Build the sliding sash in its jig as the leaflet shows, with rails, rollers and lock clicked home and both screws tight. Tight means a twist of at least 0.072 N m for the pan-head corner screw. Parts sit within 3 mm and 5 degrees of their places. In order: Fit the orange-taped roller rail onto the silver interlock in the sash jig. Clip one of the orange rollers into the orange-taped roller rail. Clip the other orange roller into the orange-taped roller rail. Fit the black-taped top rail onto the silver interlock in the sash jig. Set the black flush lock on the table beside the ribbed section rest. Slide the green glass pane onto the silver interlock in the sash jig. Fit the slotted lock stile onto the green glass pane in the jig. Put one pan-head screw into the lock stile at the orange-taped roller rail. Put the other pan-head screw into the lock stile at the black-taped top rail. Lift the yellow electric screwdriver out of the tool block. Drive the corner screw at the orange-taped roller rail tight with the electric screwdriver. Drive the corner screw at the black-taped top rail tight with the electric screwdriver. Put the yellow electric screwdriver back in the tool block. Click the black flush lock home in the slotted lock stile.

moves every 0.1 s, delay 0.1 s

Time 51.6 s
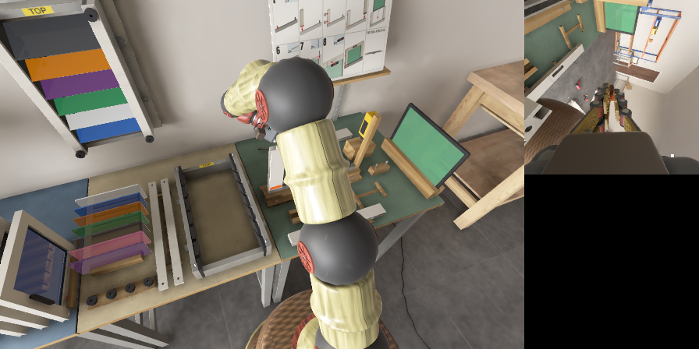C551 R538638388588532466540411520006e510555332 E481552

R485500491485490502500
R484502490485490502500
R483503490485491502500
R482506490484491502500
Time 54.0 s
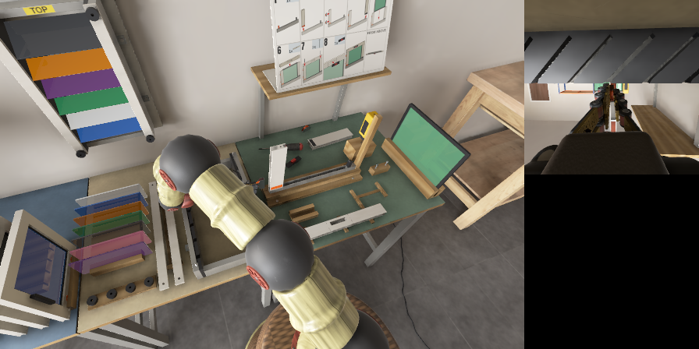C551 R490690390594517529470505595006e467590331 E481552

R504498500
hold
hold
hold
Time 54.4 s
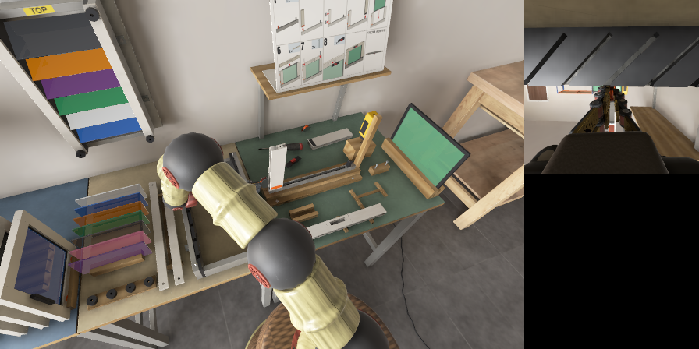C551 R492691391594518529469506595006e468589331 E481552

hold
R503498500
R504498501
R503499501
hold
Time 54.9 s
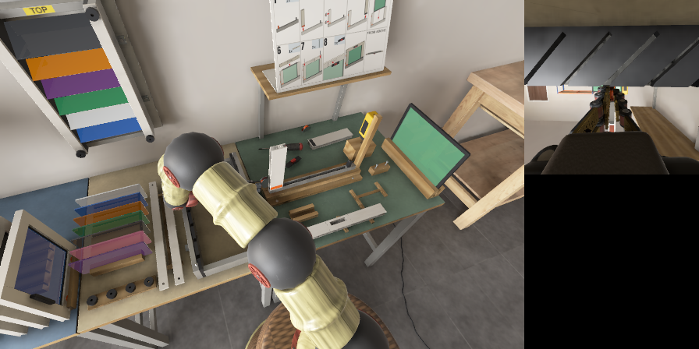C551 R493691392594518529469506595006e469589332 E481552

hold
hold
R503498499502499501500
R504498499503498501500
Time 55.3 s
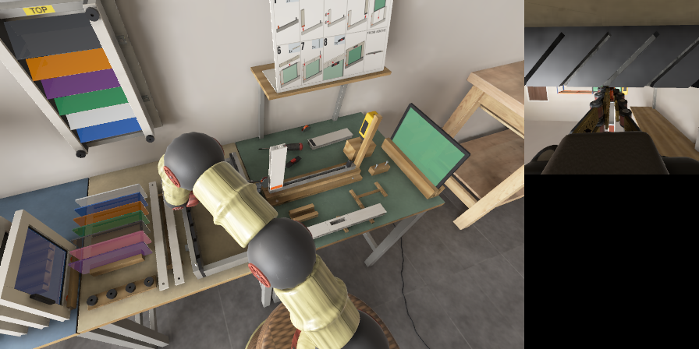C551 R493691392594518529469505595006e469589332 E481552

R506498499503498501500
R508498500502498501500
R510498502501499501500
R511498503
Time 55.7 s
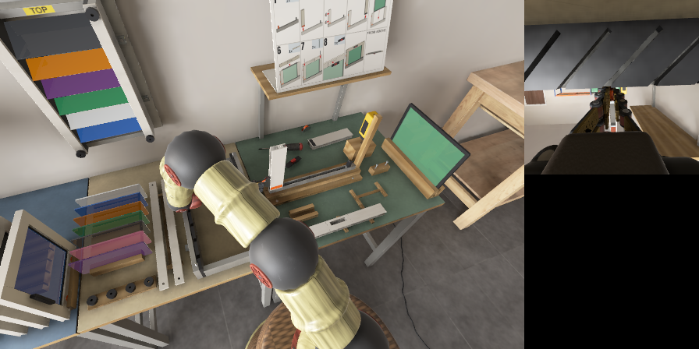C551 R495691392593518533466501594006e470588331 E481552

R512499503
R512499503
R512499503
R512500503
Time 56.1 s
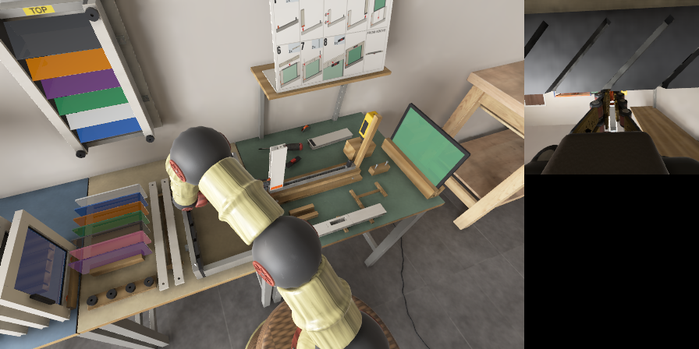C551 R500691394593518533466501594006e472587333 E481552

R514501504
R518502505
hold
hold
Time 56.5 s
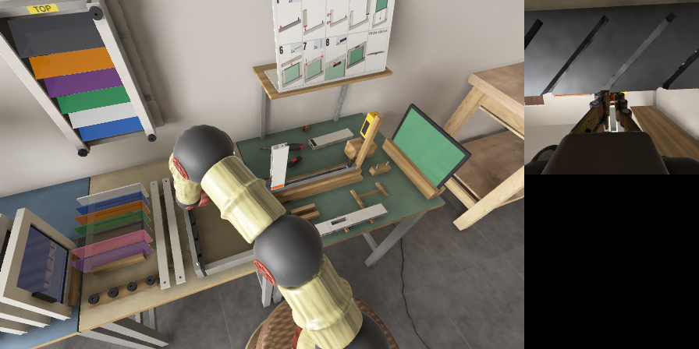C551 R502691395593517533466500594006e475587335 E481552

R516502503
hold
R515501503
R511501501
R506500500
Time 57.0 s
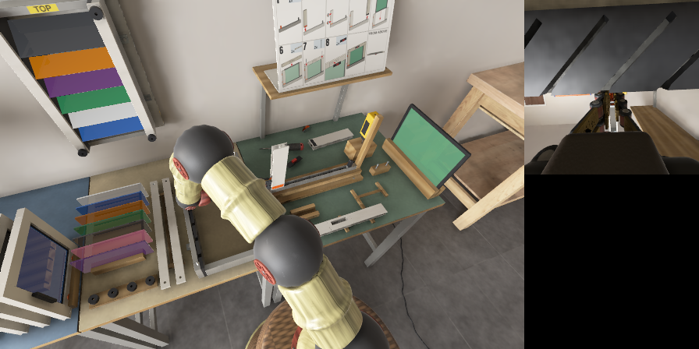C551 R502691395593517533466500594006e475587335 E481552

R502499498
R499498497
hold
hold
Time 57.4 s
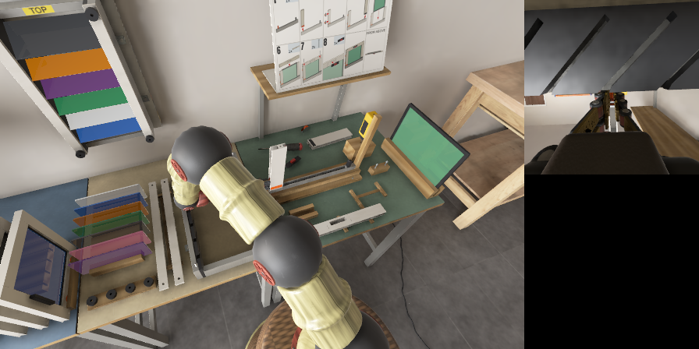C551 R500691394593517533466501594006e472587333 E481552

hold
R500498499500500500516
hold
hold
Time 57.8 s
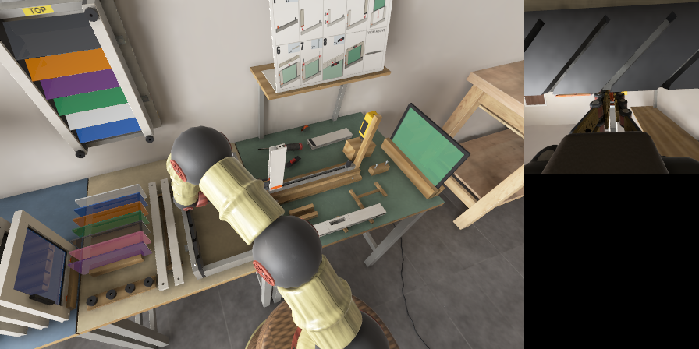C551 R500691394593517533467501594006e472587333 E481552

hold
hold
hold
R501498499
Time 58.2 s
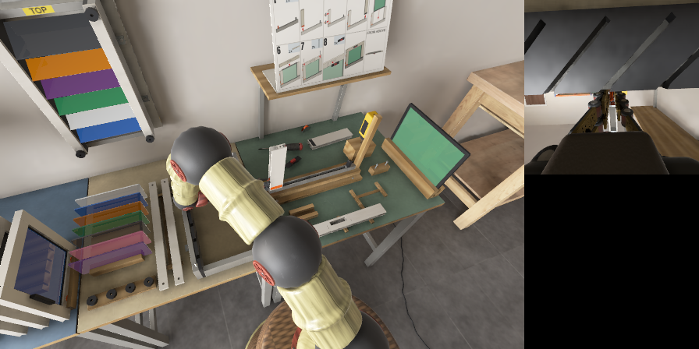C551 R499691394593517533467501594014e472587333 E481552

hold
R499498499
R491497496
R482494494
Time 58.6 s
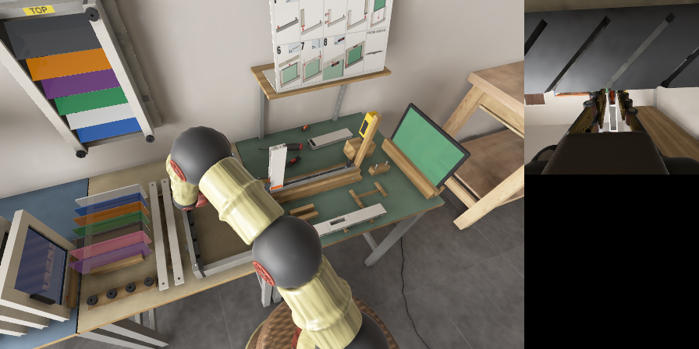C551 R499691393593517533467501594022e472587333 E481552

R478491499499499501500
R480489508499497502500
R486486523498495502500
R492485536497494502527
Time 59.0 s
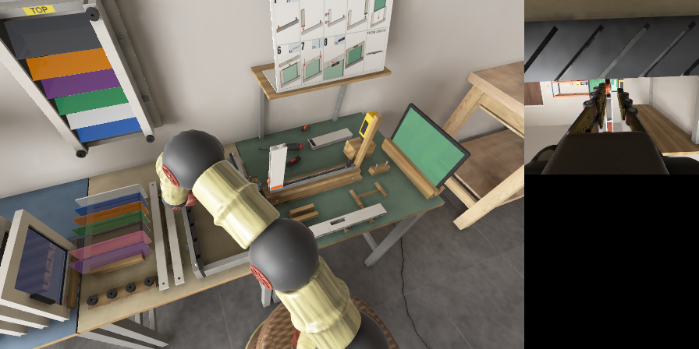C551 R490688394592519535465501593022e469586330 E481552

R502489544496493504500
R512494547495491505500
R521496547496491505500
R526499545496491505500
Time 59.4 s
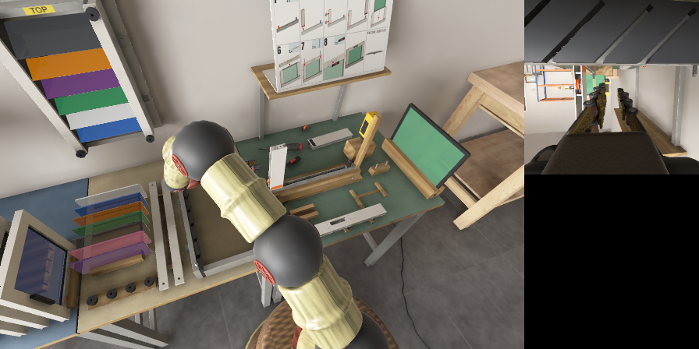C551 R490684412587526542455505589024e475583334 E481552

R529501544496491505500
R531502543496491505500
R532502543496491505500
R532502542496492505500
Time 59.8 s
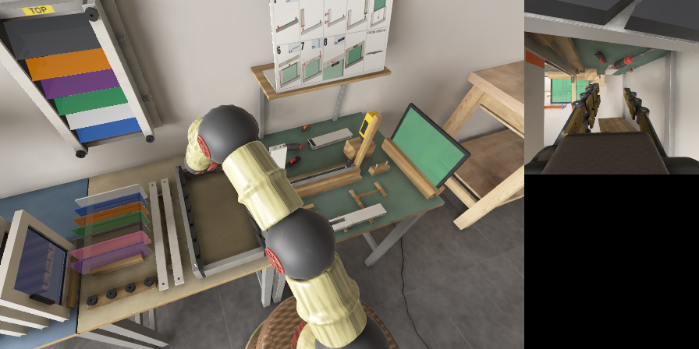C551 R501684432579534551444506583049e486580340 E481552

R532502542496492505500
R533503542496491505500
R534503541496491505500
R534504540497491505500
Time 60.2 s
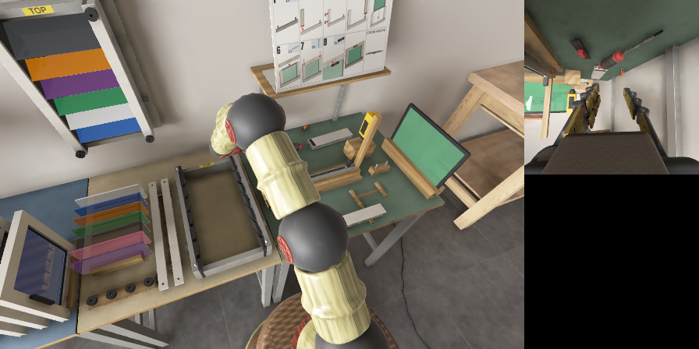C551 R515686450570543557435507575049e498578346 E481552

R534505539497491506500
R535508538496491506500
R536510537496490506500
R537515534496490506500
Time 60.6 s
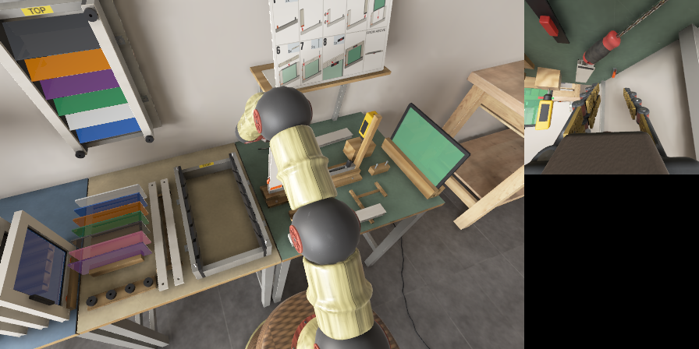C552 R529688468559551562425506566049e511579352 E481552

R535519530496491507500
R530523526495492508500
R521521519496493506500
R512516511497496505500
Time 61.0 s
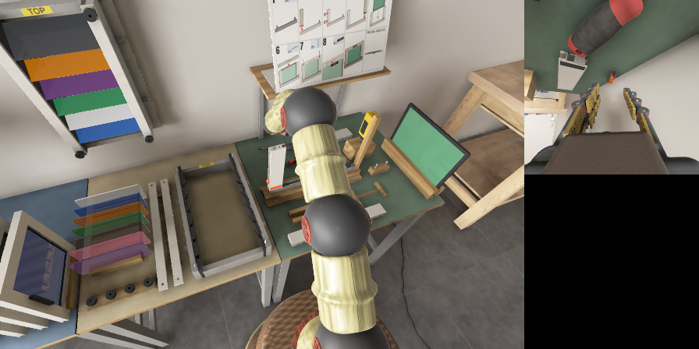C552 R543696482546560565417503556049e524584358 E481552

R504508503
R501501499500499501500
hold
R500498498
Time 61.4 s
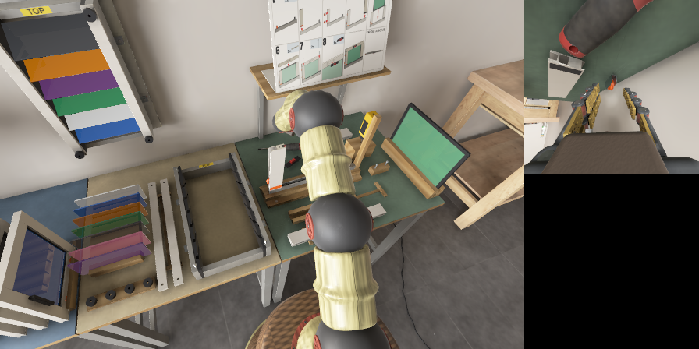C552 R546701485541564565415500552049e528587360 E481552

hold
hold
R499499498
R498499498
hold
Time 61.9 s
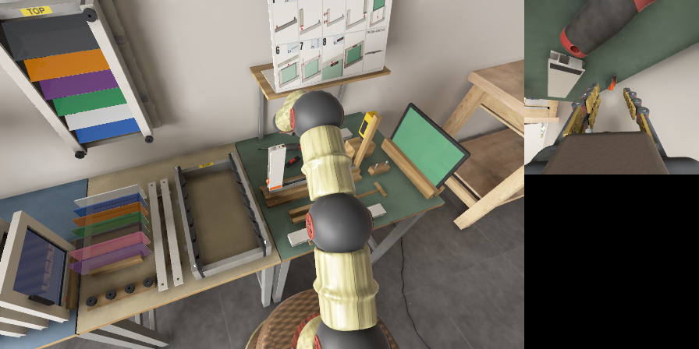C552 R546701485540564565415500552049e528587360 E481552

R499498498
hold
hold
R504501502
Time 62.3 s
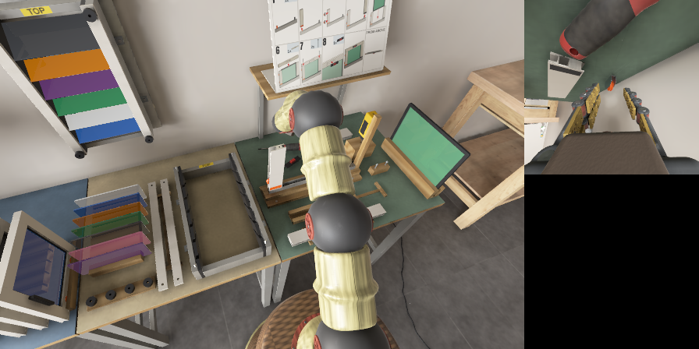C552 R546701485540564565415500552049e527587360 E481552

R508505506
R509508508
R507507508499500500500
R505505507
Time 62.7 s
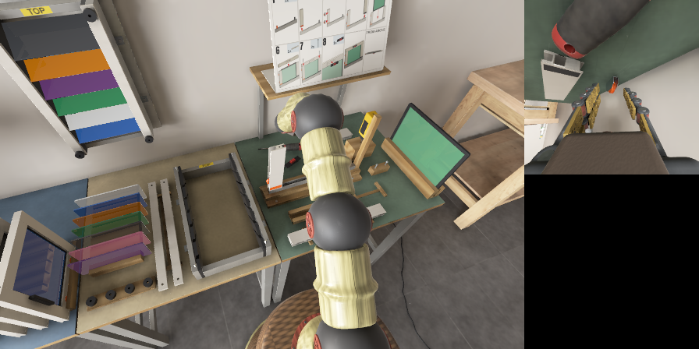C552 R549705488540564565415501552049e529591362 E481552

R504504505
hold
R501499500
hold
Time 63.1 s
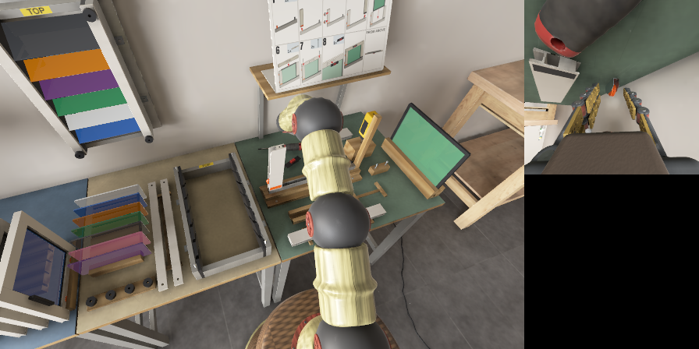C552 R550707490540565565415501552049e530594364 E481552

R500498498501500500460
R499498498501500500460
R499498498500500499460
hold
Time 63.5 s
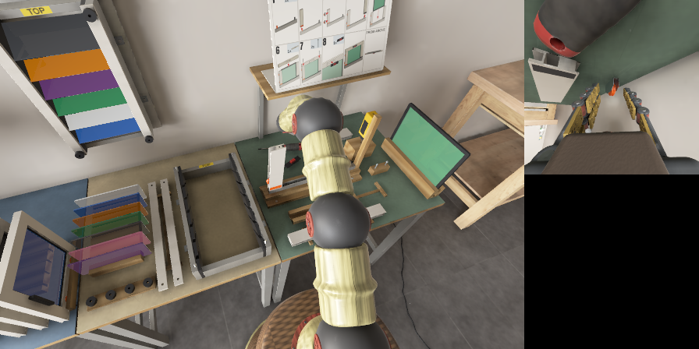C552 R550706491541564565415501552049e530594364 E481552

R500498498500500500460
R500498498500500500460
R500498498500500500466
hold
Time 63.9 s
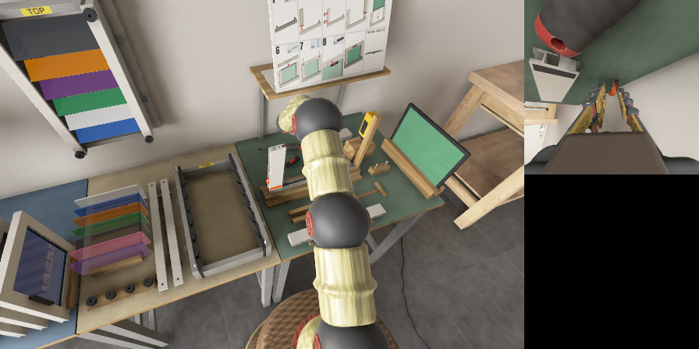C552 R550706490541564565415501552020e530594364 E481552

hold
hold
hold
hold
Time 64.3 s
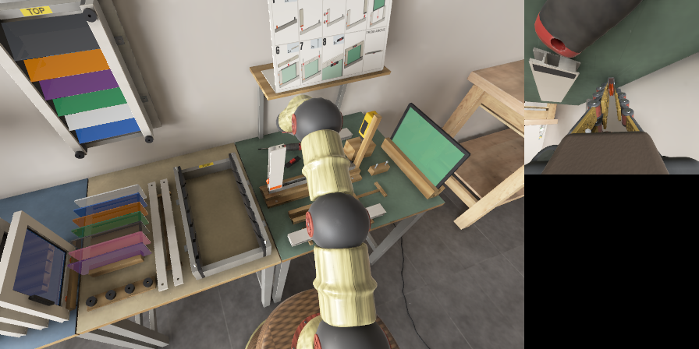C552 R550707490541564565415501552011e530594364 E481552

R500497498
R501489497501501500500
R503481495501502500500
R509479488503506499500
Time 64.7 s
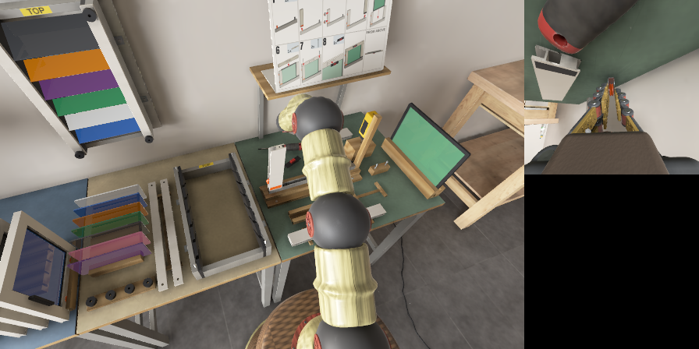C552 R551704490541564565415501553011e530593363 E481552

R515482480504511498500
R519485473505514497500
R522483471506517496500
R523486469505519497500
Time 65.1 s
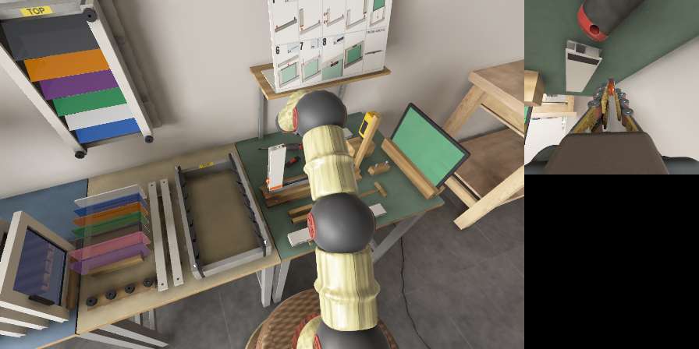C552 R558697481553559561425499566011e529587360 E481552

R523490469503519498500
R522495470501519499500
R521499470500520499500
R518501470500520499500
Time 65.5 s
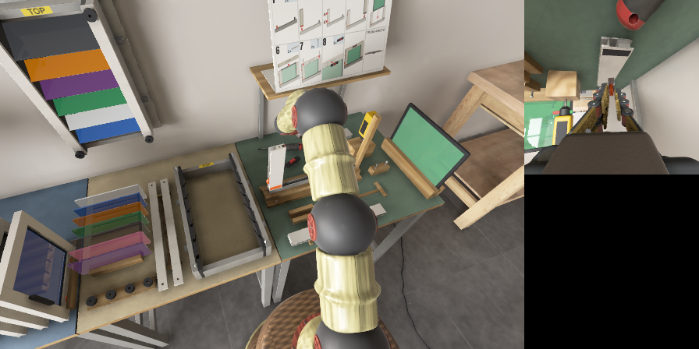C552 R568694469569555546446497584011e528584359 E481552

R515503470499520499500
R510501468499520498500
R503499464500519498500
R495494458501519498500
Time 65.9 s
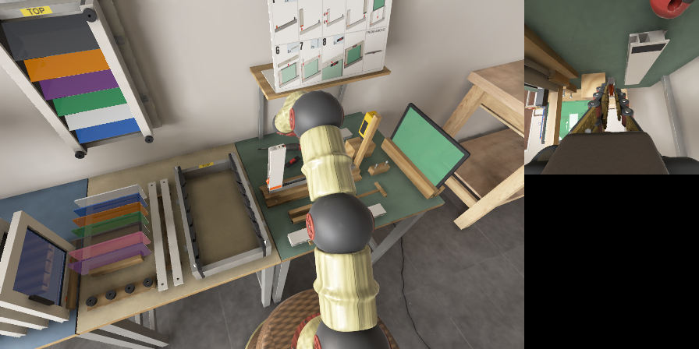C552 R573696455580554524472499596011e527587360 E481552

R490489453502520499500
R487484450502519499500
R489481449502518500500
R494481447501519501500
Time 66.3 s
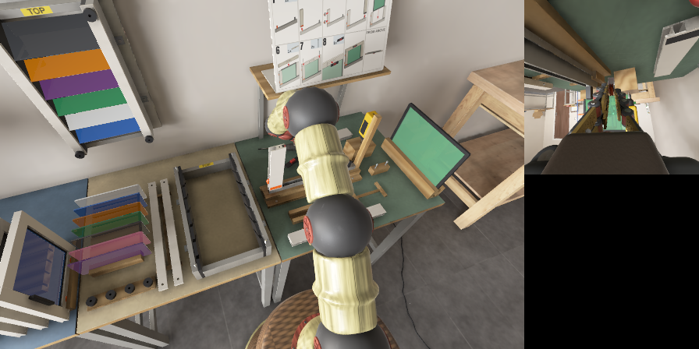C552 R569691435585553503499496600011e524583357 E481552

R499484448501519502500
R503492454500519503500
R504500461499518504500
R504509467499518505500
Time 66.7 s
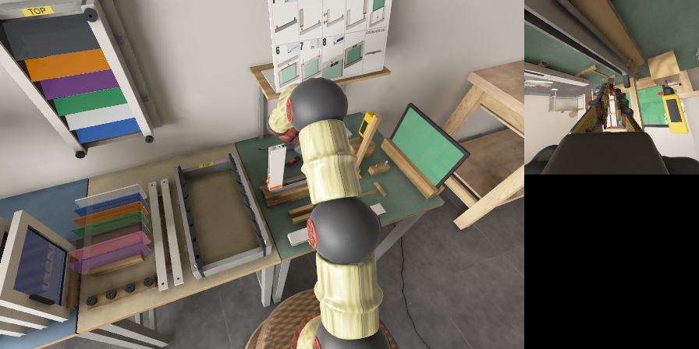C551 R569686415581556482525494597011e525575352 E481552

R503516470499519505500
R502521473499519506500
R502524477499518506500
R501524481500516505500
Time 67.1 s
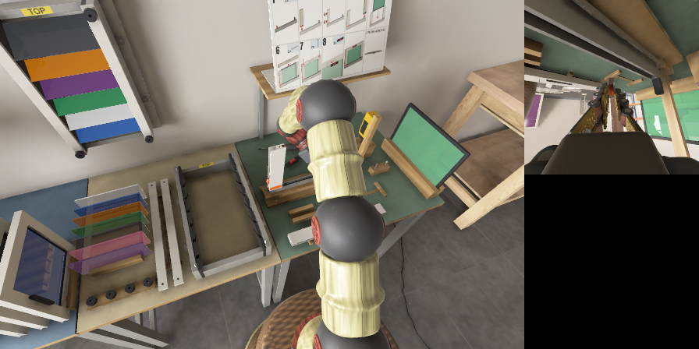C552 R570694403568562461551498586011e529577354 E481552

R501522484500514505500
R500518490500509503500
R500515495
R499508498
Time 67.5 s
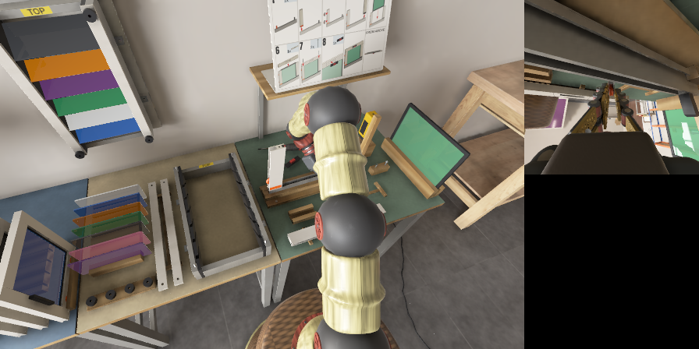C552 R571704398557565450565502576011e534583358 E481552

R498502498501500501500
R499498499
Re499502507
Re499503508
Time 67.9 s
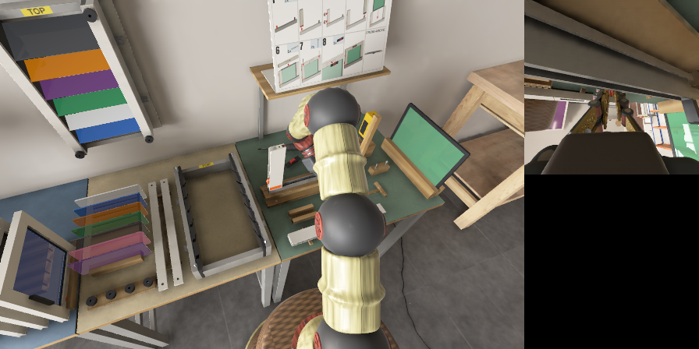C551 R571706398557566450565502576011e535584358 E481552

Re498504507
Re498504506
Re498503507
hold
R500501499500500499500
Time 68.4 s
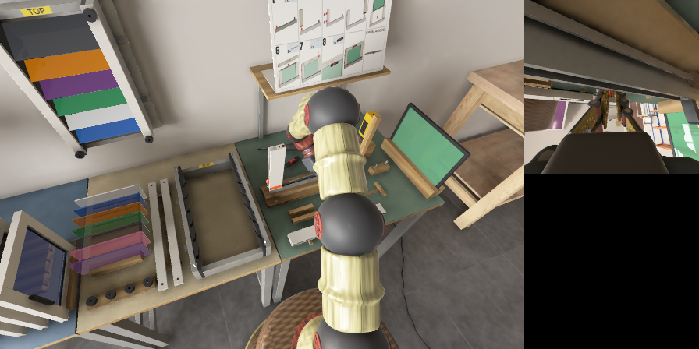C552 R571706398557566450565502576011e535584359 E481552

R500503499500500498512
hold
hold
hold
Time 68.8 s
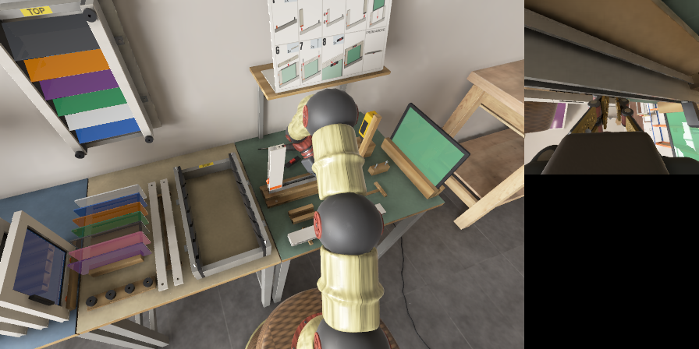C552 R571707398558564450565501576011e534585359 E481552

hold
hold
hold
hold
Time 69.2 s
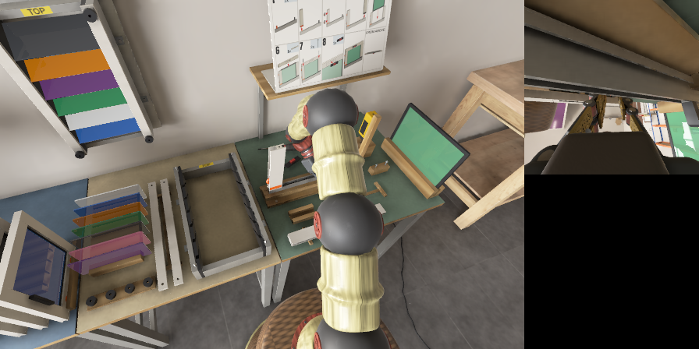C552 R571707398558565450565501576023e534585359 E481552

R499499499501500500500
R499498498503500502500
R500497498505500505500
R501497498507500509500
R500497498509500511500
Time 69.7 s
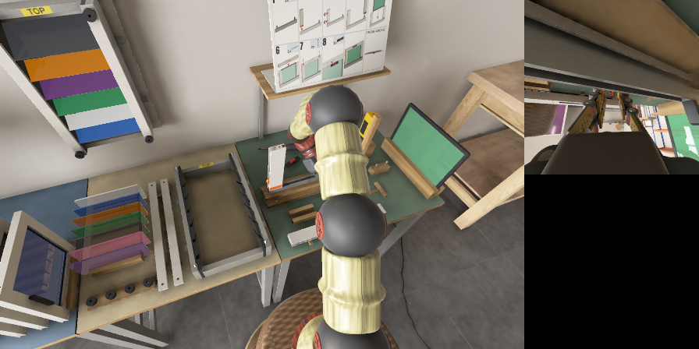C552 R571707397554570454565500576023e535582357 E481552

R500497498510500511500
R500497499510500511500
R500497499510500511500
R501496499510500511500
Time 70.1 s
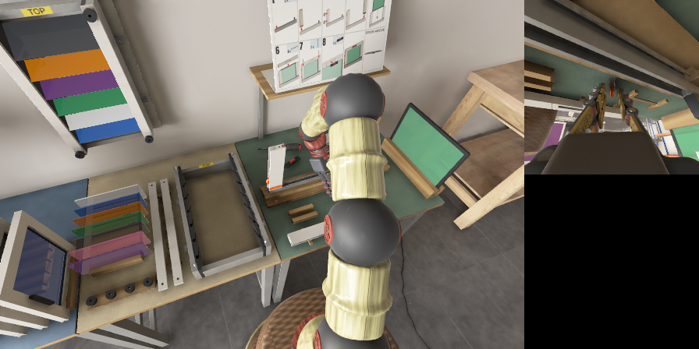C551 R571706398542584465564500577023e540572351 E481552

R500496498510500511500
R500496498510500511500
R500497498510500511500
R500497498509500511500
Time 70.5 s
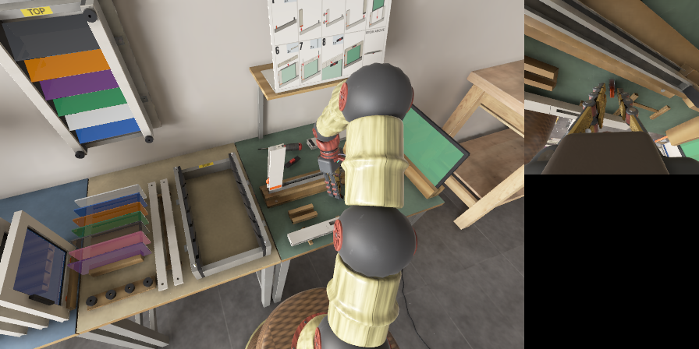C551 R571706397527594479564499577023e545563343 E481552

R500497498509500512500
R500496499510500512500
R500496498510500511500
R500496498510500511500
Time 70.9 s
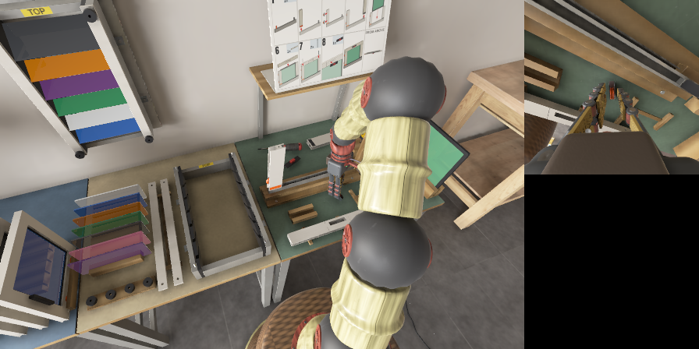C551 R571705397511599493564499577023e551557336 E481552

R500496498509500511500
R500496499509500510500
R500497499507500508500
R500497498505500505500
